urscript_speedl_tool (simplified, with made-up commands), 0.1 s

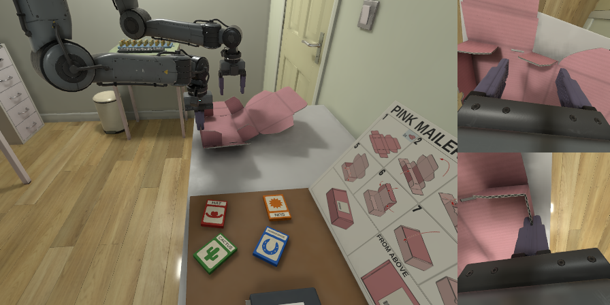R -102 436 774, 1 100 -1, -98 1 -19, 2. L 15 383 977, 0 100 0, 98 0 19, 77. Base. Camera 495, 0 58 81, 100 0 0

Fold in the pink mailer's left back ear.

right: speedl(in_tool([0.000, 0.000, 0.000, 0.00, 0.00, 0.00]), a=5)
right: rq_move(255)
left: speedl(in_tool([0.005, -0.021, 0.161, 0.00, 0.00, 0.00]), a=5)
left: rq_move(45)
set_base([0.000, 0.000, 0.00])
